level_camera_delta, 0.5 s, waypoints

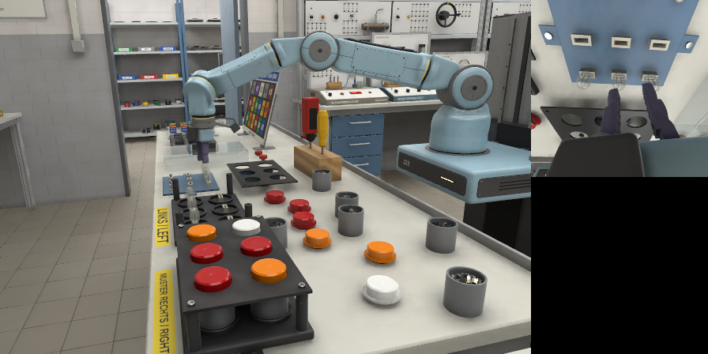R -180 263 1102, -2 100 0, -50 -1 86, 27. Base. Camera 335, -1 28 96, 100 3 0

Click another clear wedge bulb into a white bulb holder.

R497503537501500498499 B500500500
